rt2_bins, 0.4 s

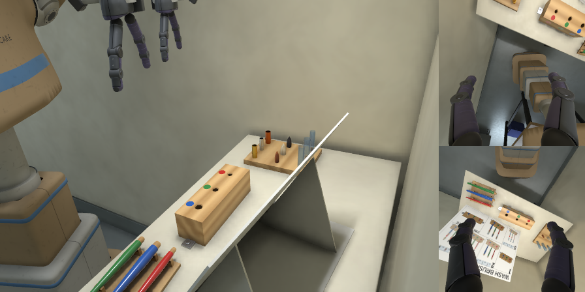R 410 -42 359, 0 0 -100, 0 100 0, 126, tips 0 -74 146, 0 74 147. L 405 248 337, 0 0 -100, 0 -100 0, 126, tips 0 75 146, 0 -74 147. Base. Camera 660 -619 509, -15 87 -47, 99 13 -7

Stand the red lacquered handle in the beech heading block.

0 128 129 128 128 128 128 0 128 128 128 128 128 128 128 128 128 128 128 128 0 128 128 128 128 128 128 171 149 131
